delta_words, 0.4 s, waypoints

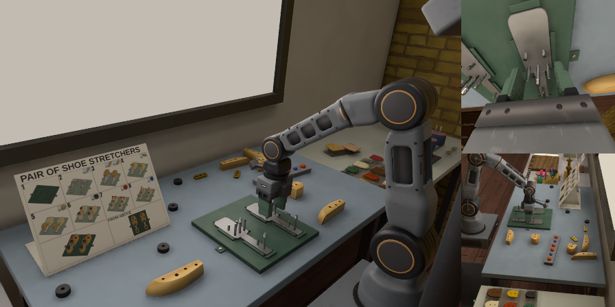R 149 548 897, 0 100 0, 72 0 69, 54. Base. Camera 600, 2 40 92, 100 -5 0

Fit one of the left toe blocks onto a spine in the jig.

R left 8 up 48 near 10 ccw 3 B500500500
